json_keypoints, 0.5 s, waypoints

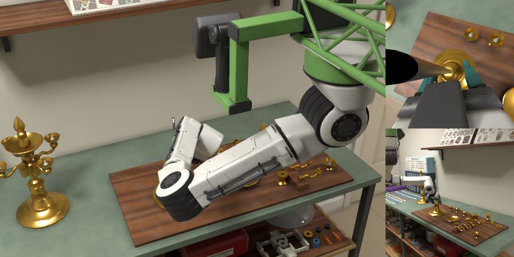R 808 204 114, 52 30 -80, 50 -86 0, 64. Base. Camera -322 543 1035, 79 -28 -54, -36 -93 -4
{"arm": {"points": [745.1, 167.7, 209.8, 786.8, 240.4, 114.2, 828.9, 167.9, 114.2]}, "base": [0.0, 0.0, 0.000]}

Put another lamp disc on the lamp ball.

{"arm": {"points": [697.1, 128.5, 221.6, 738.5, 201.0, 125.8, 780.6, 128.5, 125.8]}, "base": [0.3, 0.5, 0.000]}
